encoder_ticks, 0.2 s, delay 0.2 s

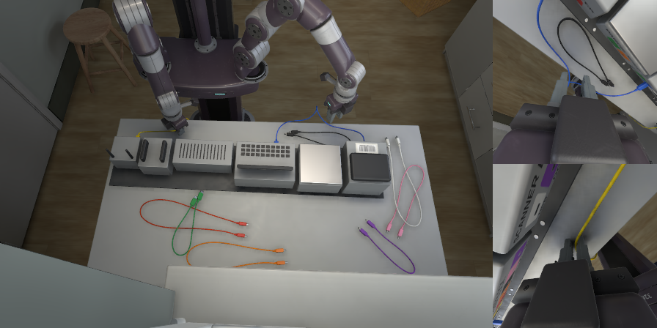R joints -26 11 22 131 -2 18 74, 280 -85 13, -4 -3 -100, -72 -69 4, 12. L joints 56 18 6 110 1 47 -27, 264 492 117, 1 0 -100, 49 -87 1, 28. Torso joints 616. Base. Camera 918 228 1139, -41 -4 -91, -4 100 -2
1754,2178,2299,3541,2028,2250,2887,12,2689,2252,2114,3296,2054,2578,1737,28,616,0,0,2048

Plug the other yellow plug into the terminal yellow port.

1755,2182,2300,3539,2041,2249,2872,12,2689,2253,2113,3295,2054,2578,1737,28,616,0,0,2048
